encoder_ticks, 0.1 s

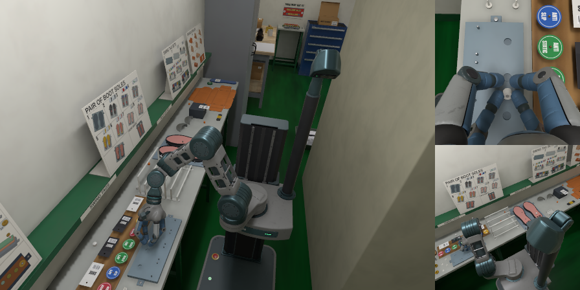R joints 22 76 21 122 -38 36 57, 341 -382 899, 51 1 -86, -59 -73 -36, 23, tips 0 -20 156, 18 0 155, 0 21 157, -21 0 157. Torso joints 578. Base. Camera 967 -11 1855, -81 -15 -56, -21 98 5
2304,2918,2293,3437,1617,2456,2700,23,0,-20,156,18,0,155,0,21,157,-21,0,157,578,0,0,2048

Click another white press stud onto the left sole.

2359,2955,2347,3462,1505,2432,2644,8,0,-21,156,18,0,155,0,17,155,-18,0,155,578,0,0,2048
